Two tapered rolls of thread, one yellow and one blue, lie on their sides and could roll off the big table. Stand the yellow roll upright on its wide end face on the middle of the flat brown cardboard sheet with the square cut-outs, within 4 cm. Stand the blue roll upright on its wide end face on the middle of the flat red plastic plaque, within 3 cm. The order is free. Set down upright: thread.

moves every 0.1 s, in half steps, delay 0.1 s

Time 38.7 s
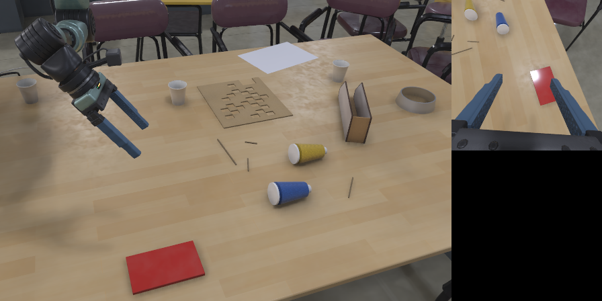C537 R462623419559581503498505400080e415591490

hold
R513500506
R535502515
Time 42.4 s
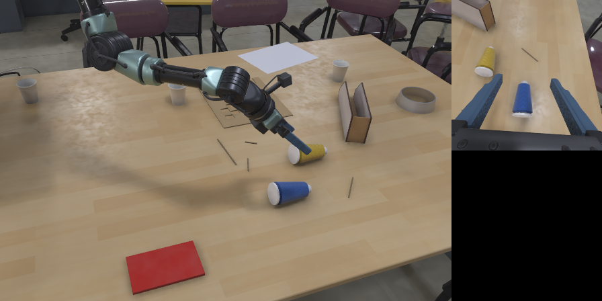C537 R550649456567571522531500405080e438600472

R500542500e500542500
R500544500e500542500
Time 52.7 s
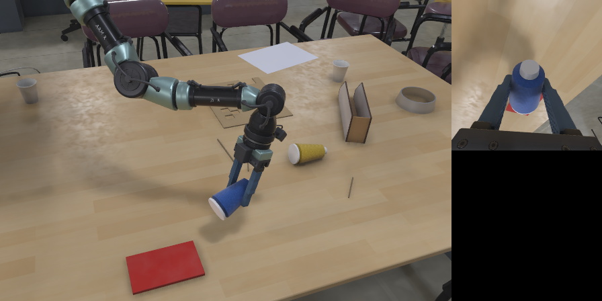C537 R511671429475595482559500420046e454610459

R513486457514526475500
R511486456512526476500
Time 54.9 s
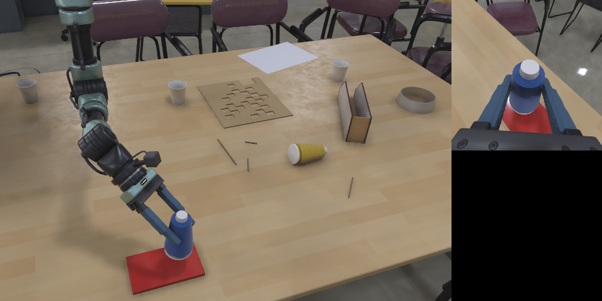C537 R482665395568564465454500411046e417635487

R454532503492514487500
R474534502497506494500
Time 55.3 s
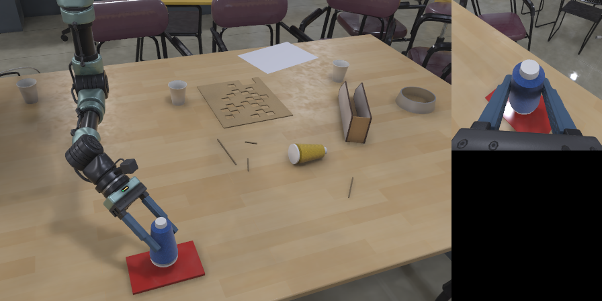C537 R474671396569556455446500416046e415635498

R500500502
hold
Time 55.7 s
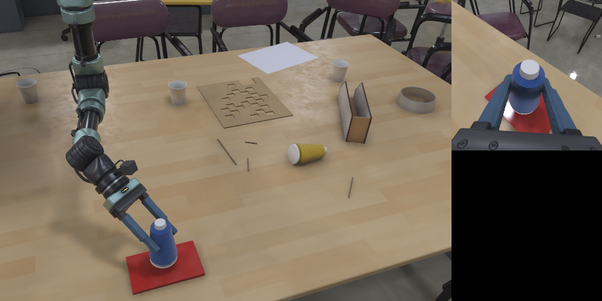C537 R473672396569556455445500416046e415635499

R500522500
R500524500
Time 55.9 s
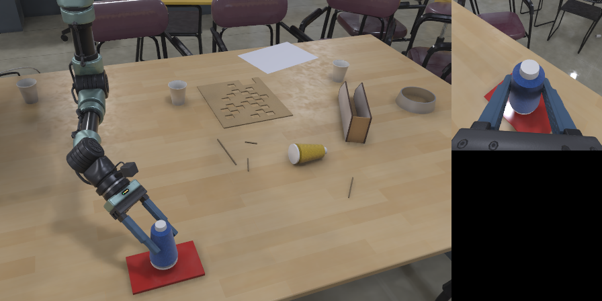C537 R474674396569556455445500416046e415635499

R500522500
R500518500
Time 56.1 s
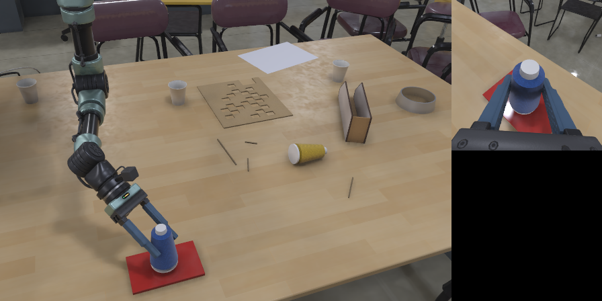C537 R474676396569556455445500416046e415636499

R500514500
hold
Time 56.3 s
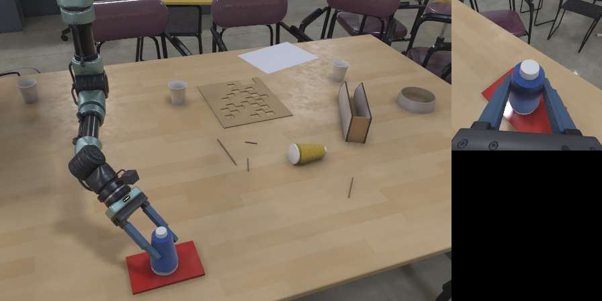C537 R474678396569556455445500416046e415635499

hold
hold
R500500500500500500533
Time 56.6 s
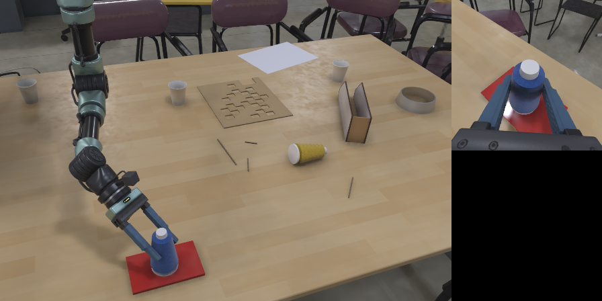C537 R474679396569556455445500416046e415635498

hold
hold
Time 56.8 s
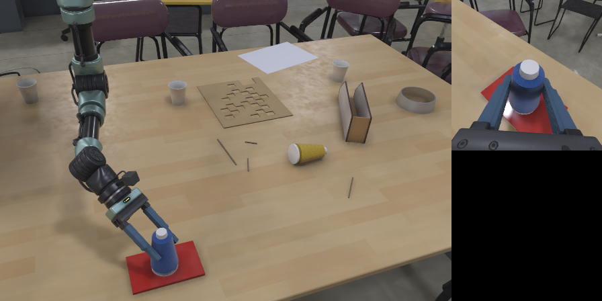C537 R474679396569556455445500416047e415635498

hold
hold
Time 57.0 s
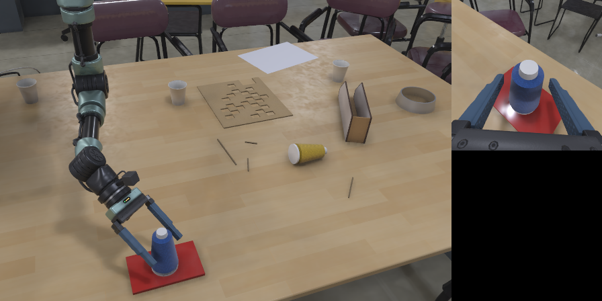C537 R474679396569556455445500416075e415635498

hold
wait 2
R493482505
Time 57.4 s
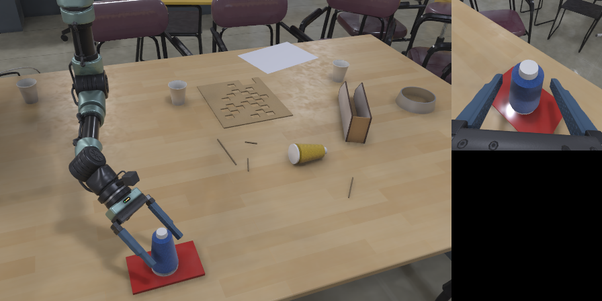C537 R474679396569556455445500416079e415635498

R490458512
R491436522500498500500
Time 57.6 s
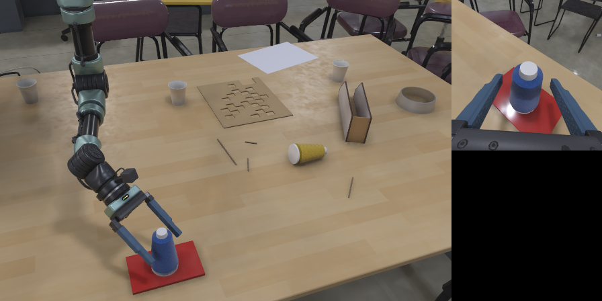C537 R473676397569556455445500416079e415636499

R497424535e503498530
R512424551500494500500e506498536
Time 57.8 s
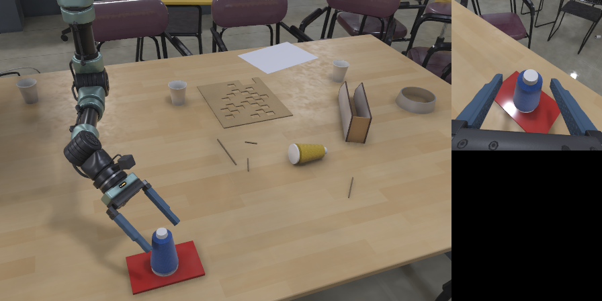C537 R472669400569556455446500416079e414635502

R532430564502490500500
R552446573502486502500
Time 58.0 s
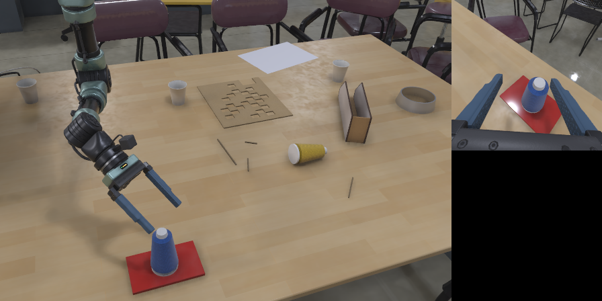C537 R474660406570556457448500415079e415635506

R565462577503482504500
R573476579503478504500
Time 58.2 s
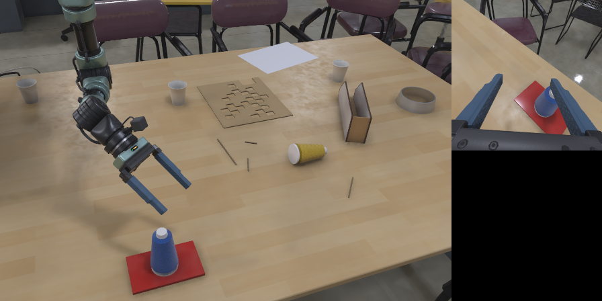C537 R480655414572558461453500412079e415635509

R577486579501476504500
R577494579501478504500
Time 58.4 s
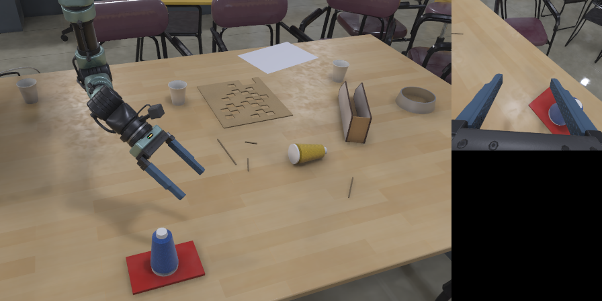C537 R487653421574559466458500409079e415635510

R577496579503478504500
R579498579503478504500
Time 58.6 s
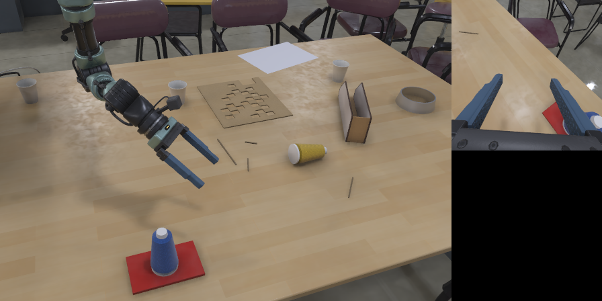C537 R497652431575561474468500405079e414635511

R579500577501478504500
R579500577501478504500
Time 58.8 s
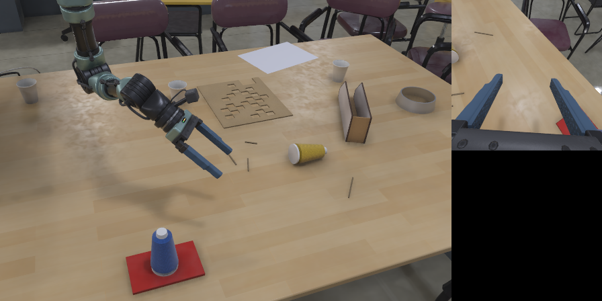C537 R506652440576562481476500403079e414635510

R577502579501478504500
R577504579501478504500
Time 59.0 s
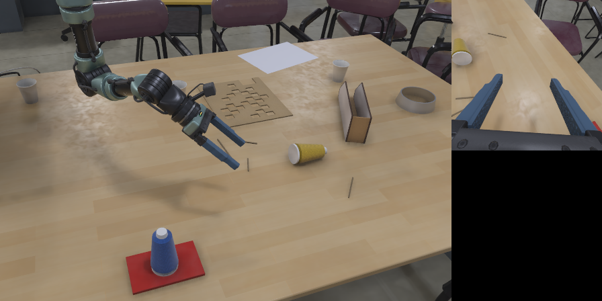C537 R515652448576563488484500401079e415635507

R577506577501478504500
R577508577501476504500
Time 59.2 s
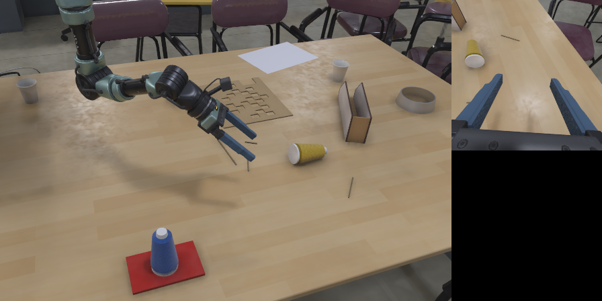C537 R524653457576565494492500400079e416635503

R575510577501478504500
R575514577501478504500
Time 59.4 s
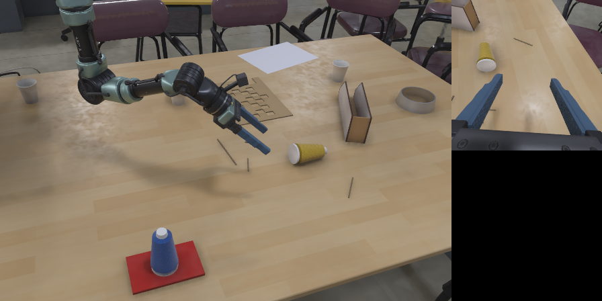C537 R533654465575566501501500400079e419635498

R575518575501478504500e543488440
R575520575500478502500
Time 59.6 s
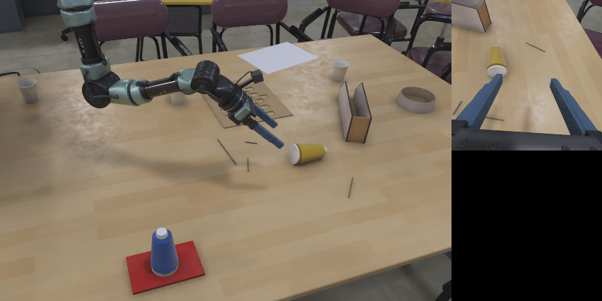C537 R539655472574567506507500400079e424635492

R572524572498478502500
R573528575499478504500
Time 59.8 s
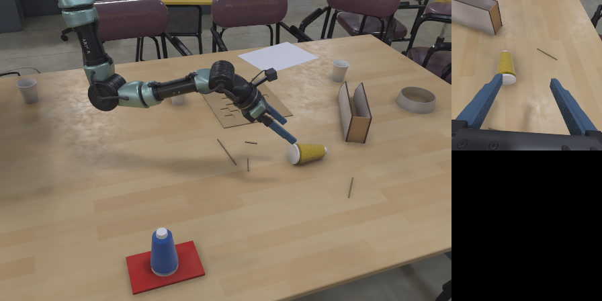C537 R549658482572569513518500402079e429633485

R572534572501480504500
R565544565500484502500
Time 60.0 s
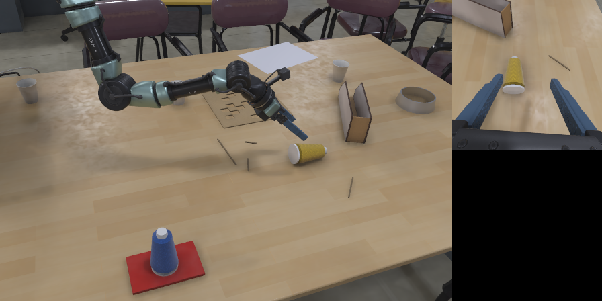C537 R558662490569570518526500403079e437629480

R555550554500490500500
R538546536
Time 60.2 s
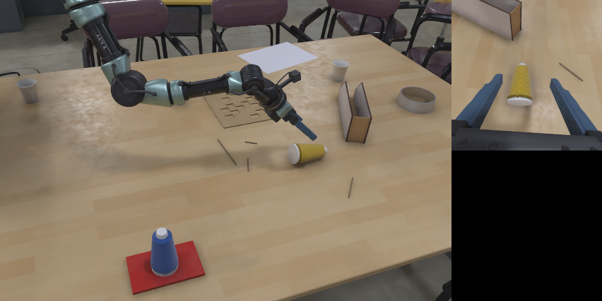C537 R564667497567571522531500405079e445626478

R519538517
R507522505
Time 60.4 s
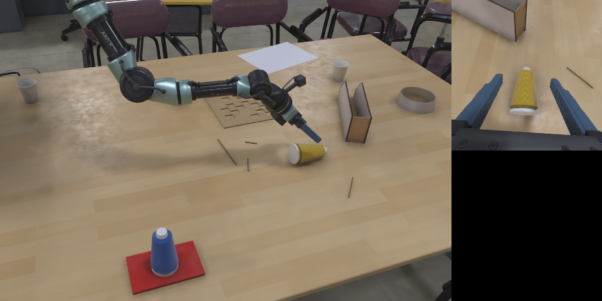C537 R568672500567571522532500405079e450623478

R502506500500498500500
hold
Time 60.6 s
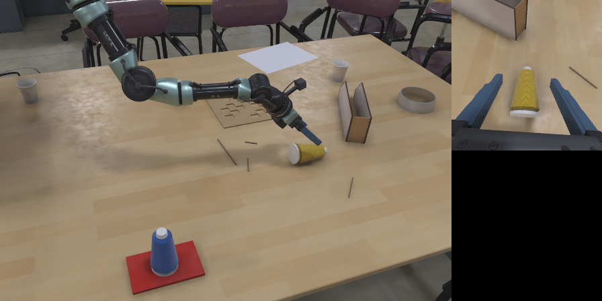C537 R568674501567571523532500405079e451623479

R500500498500500500500
R500504500500500500496
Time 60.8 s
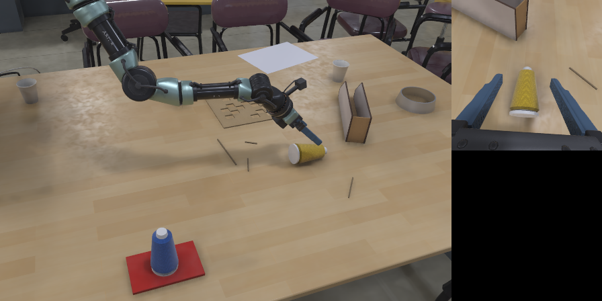C537 R569674501567571523533500406079e451623479

R504516499
R508532501500502500488
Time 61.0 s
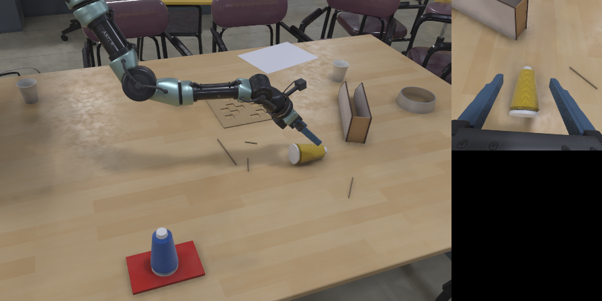C537 R568674500567571523533500406077e451623479

R510550500
R512562502
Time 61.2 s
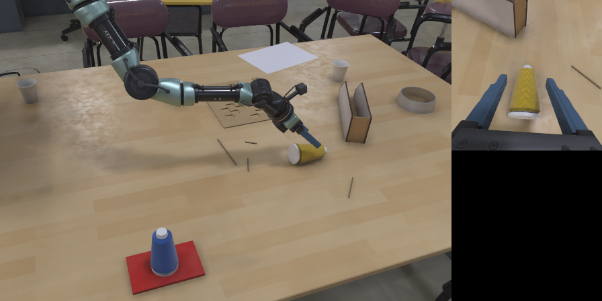C537 R570679501567571523532500405065e452622480

R511558502
R509544503
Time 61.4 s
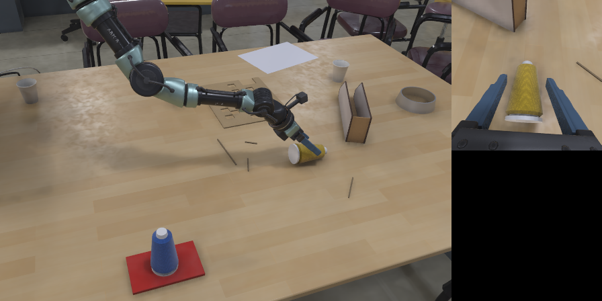C537 R571686501567571523532500405065e455621481

R504532501
R504524499
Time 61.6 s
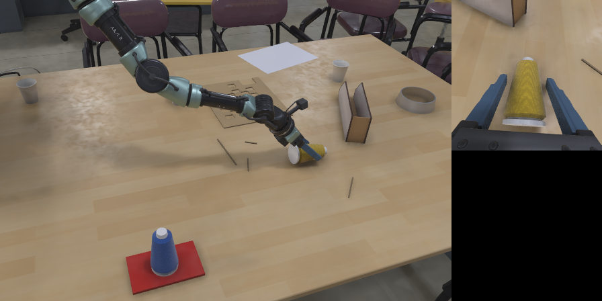C537 R572690501567571522532500405065e458619482

R502514500
hold
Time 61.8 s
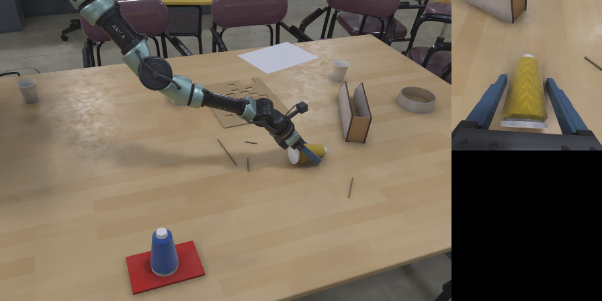C537 R572692501567571522532500405065e460618483

R500500500502500500500
R500500500
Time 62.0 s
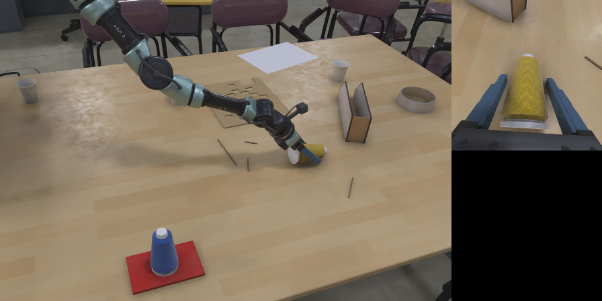C537 R572693501567571523532500405065e460618484

R500500500
R500500500500500500460
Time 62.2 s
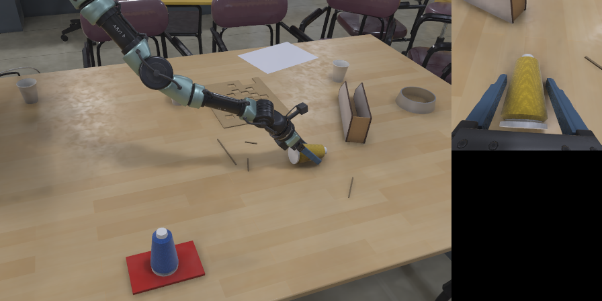C537 R572693501567570523532501405065e460618483

R500500500500500500460
R500500500500500500460
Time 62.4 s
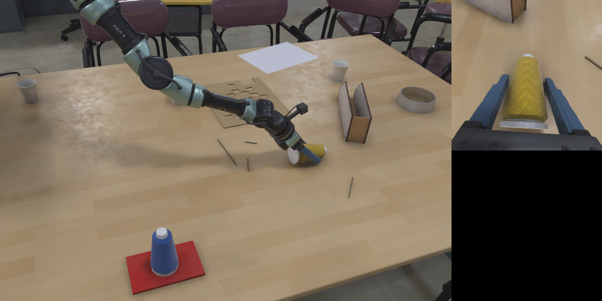C537 R572693501567570523532501405052e460618483

R500500500500500500460
R498496500500500500490
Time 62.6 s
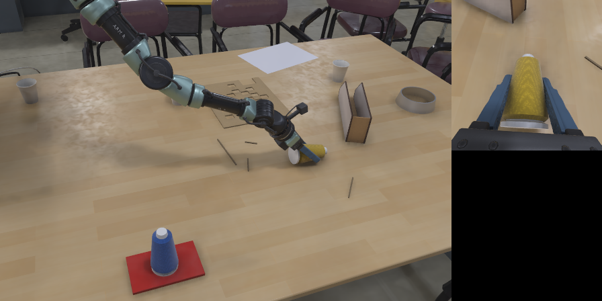C537 R572693501567570523532501405048e460618483

R498480498500500500490
R493460495500498500490
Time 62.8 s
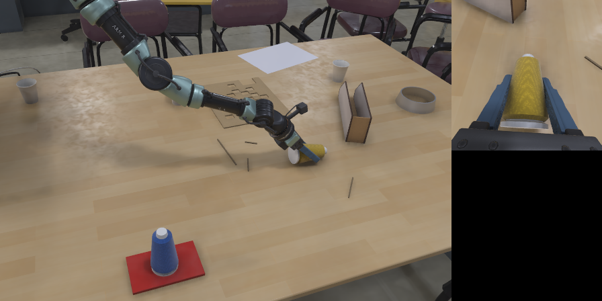C537 R572692501567570523532501405048e460618483

R472446478500490500500
R449444460500482500500
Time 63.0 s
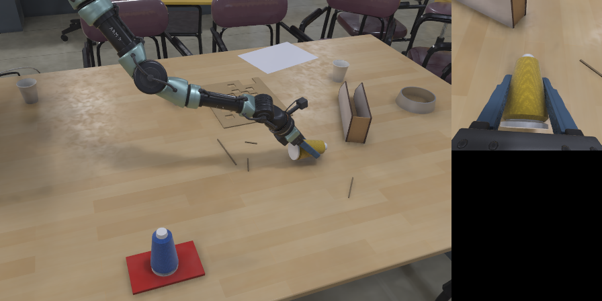C537 R571687500567571524533500406048e457620482

R433462446500472500500e439522461
R421482438500464500500
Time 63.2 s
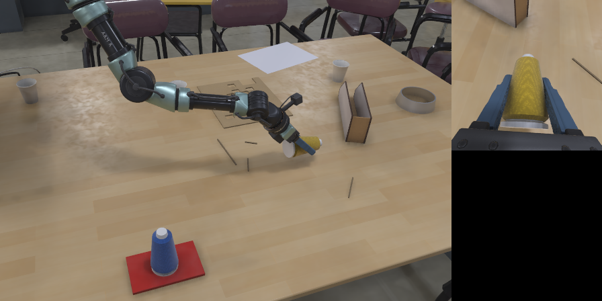C537 R566682496565571527538500408048e450623479

R415494435500462500500
R413498435500462500500
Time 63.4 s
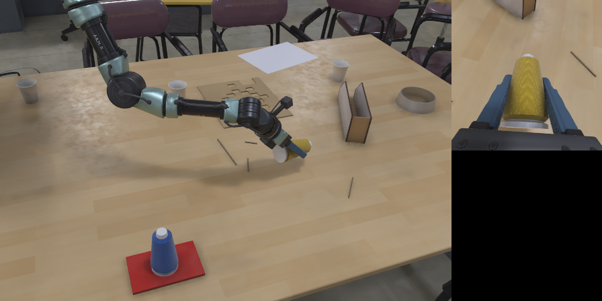C537 R557680489561571535550500413048e444625475

R413500435500462500500
R412502433500460500500
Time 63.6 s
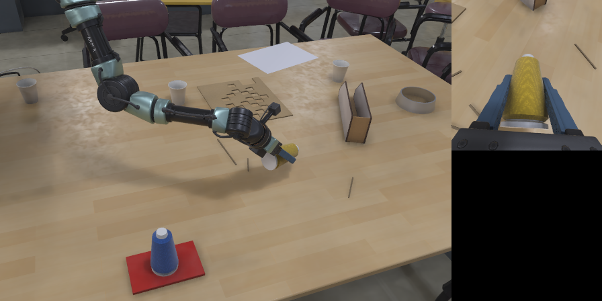C537 R545680481555571545564499423048e439626472

R412506433500460502500e487486456
R415512435500464502500e491482455
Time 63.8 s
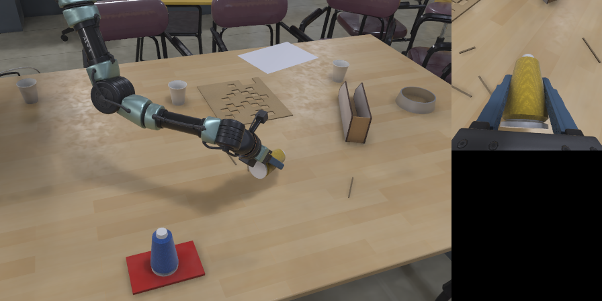C537 R538680475550571551572499431048e436626470

R428530445500472500500
R449544461500482500500
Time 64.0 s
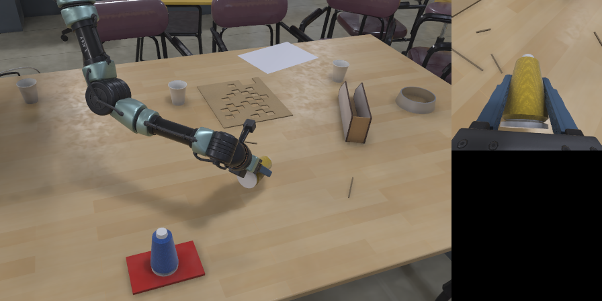C537 R527682467541571558582500443048e435624465

R472542476500492502500
R490532489
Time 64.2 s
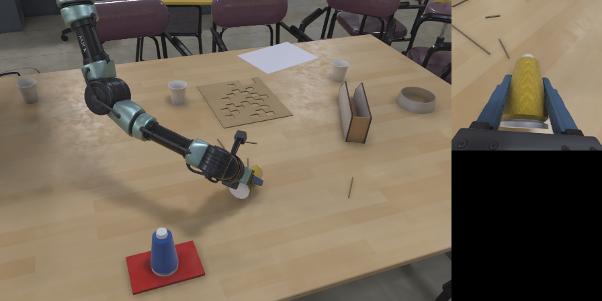C537 R522687463537570560585500448048e435623463

R497526494
R498522498
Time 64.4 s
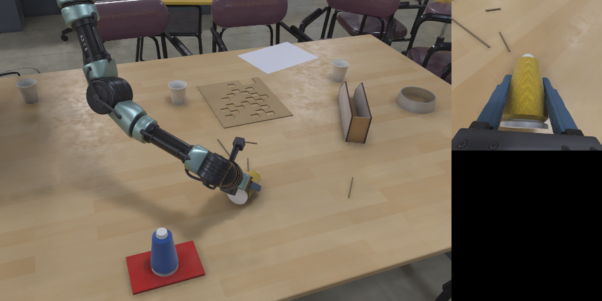C537 R521690463537571561585500448048e437622462

hold
R500502500
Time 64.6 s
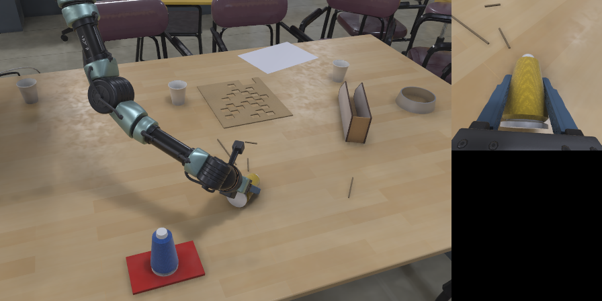C537 R521692462537571560585500448048e438621462

hold
hold
R500500500500500500516
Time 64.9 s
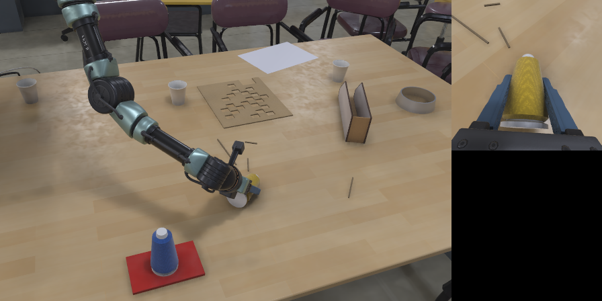C537 R521692462537571560585500448048e438622462

hold
hold
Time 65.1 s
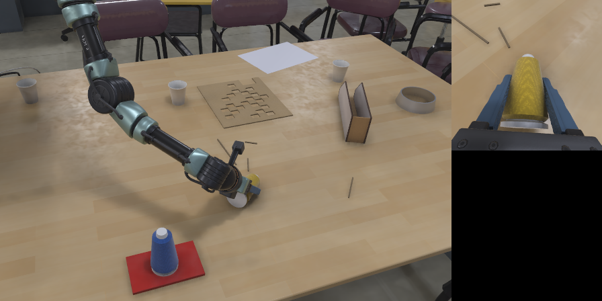C537 R521692462537571560585500448049e438622462

hold
R500500500496498503500
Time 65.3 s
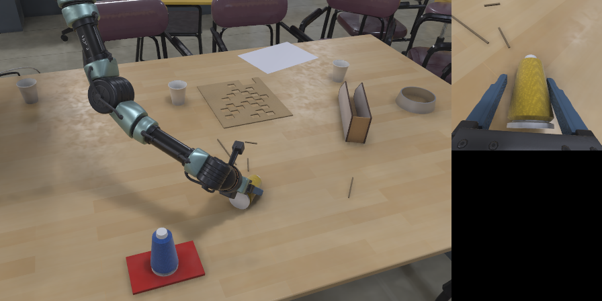C537 R521692462537571560585500448064e438622462

R500502500491498506500
R498502500483500509500
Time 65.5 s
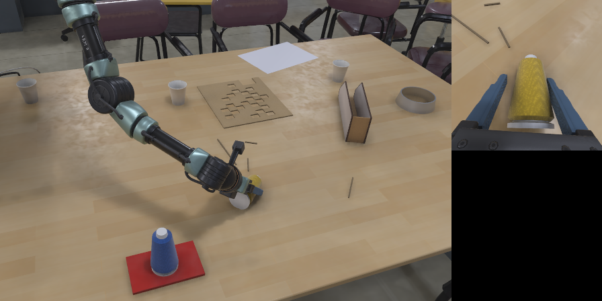C537 R521692462536572560585500448064e438621462

R498502500476500514500
R498502498472500517500
